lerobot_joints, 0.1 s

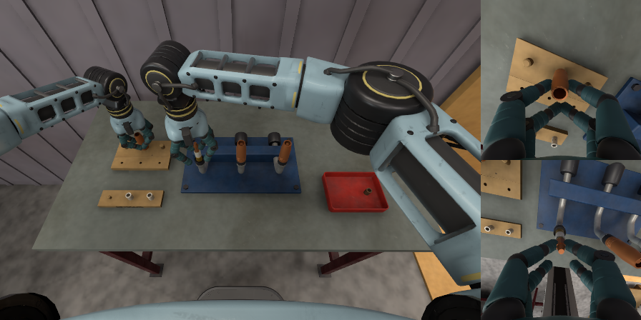R joints 88 -7 -92 68 -91 90 -26, 438 107 185, -2 -4 -100, 20 -98 4, 5, tips 19 -10 129, 19 10 130, -19 22 133, -19 -21 133. L joints 78 43 -98 67 -92 72 -43, 559 312 65, 0 0 -100, 39 -92 0, 16, tips 19 15 130, 19 -18 130, -19 -5 127, -19 6 127. Torso joints 796. Base. Head 0 57. Camera 124 2 633, 55 0 -84, 0 -100 0
{"right_j1.pos": 87.6, "right_j2.pos": -7.5, "right_j3.pos": -92.3, "right_j4.pos": 68.1, "right_j5.pos": -91.0, "right_j6.pos": 89.8, "right_j7.pos": -25.9, "right_grip.pos": 4, "right_thumb_x.pos": 19.0, "right_thumb_y.pos": -10.4, "right_thumb_z.pos": 129.3, "right_index_x.pos": 18.6, "right_index_y.pos": 10.5, "right_index_z.pos": 130.1, "right_middle_x.pos": -18.6, "right_middle_y.pos": 21.7, "right_middle_z.pos": 132.6, "right_ring_x.pos": -18.6, "right_ring_y.pos": -21.3, "right_ring_z.pos": 132.9, "left_j1.pos": 77.6, "left_j2.pos": 43.4, "left_j3.pos": -97.6, "left_j4.pos": 66.9, "left_j5.pos": -92.2, "left_j6.pos": 71.5, "left_j7.pos": -42.7, "left_grip.pos": 15, "left_thumb_x.pos": 18.6, "left_thumb_y.pos": 15.1, "left_thumb_z.pos": 129.7, "left_index_x.pos": 18.6, "left_index_y.pos": -17.5, "left_index_z.pos": 130.3, "left_middle_x.pos": -18.6, "left_middle_y.pos": -4.6, "left_middle_z.pos": 126.6, "left_ring_x.pos": -18.6, "left_ring_y.pos": 5.5, "left_ring_z.pos": 126.6, "t1.pos": 795.7, "forward.pos": 0.0, "left.pos": 0.0, "turn_left.pos": 0.0, "pan.pos": 0.2, "tilt.pos": 56.7}

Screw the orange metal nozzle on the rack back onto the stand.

{"right_j1.pos": 87.0, "right_j2.pos": -10.2, "right_j3.pos": -91.6, "right_j4.pos": 63.1, "right_j5.pos": -90.1, "right_j6.pos": 90.0, "right_j7.pos": 12.5, "right_grip.pos": 0, "right_thumb_x.pos": 19.1, "right_thumb_y.pos": 14.2, "right_thumb_z.pos": 115.1, "right_index_x.pos": 18.6, "right_index_y.pos": -30.1, "right_index_z.pos": 96.2, "right_middle_x.pos": -18.6, "right_middle_y.pos": 22.5, "right_middle_z.pos": 132.1, "right_ring_x.pos": -18.6, "right_ring_y.pos": -21.2, "right_ring_z.pos": 133.0, "left_j1.pos": 80.1, "left_j2.pos": 45.1, "left_j3.pos": -96.9, "left_j4.pos": 69.8, "left_j5.pos": -91.9, "left_j6.pos": 74.5, "left_j7.pos": -41.8, "left_grip.pos": 1, "left_thumb_x.pos": 18.6, "left_thumb_y.pos": -5.4, "left_thumb_z.pos": 120.7, "left_index_x.pos": 18.6, "left_index_y.pos": 15.6, "left_index_z.pos": 112.1, "left_middle_x.pos": -18.6, "left_middle_y.pos": 14.9, "left_middle_z.pos": 114.6, "left_ring_x.pos": -18.6, "left_ring_y.pos": -14.0, "left_ring_z.pos": 114.6, "t1.pos": 795.8, "forward.pos": 0.1, "left.pos": 0.1, "turn_left.pos": 0.0, "pan.pos": 0.2, "tilt.pos": 56.7}
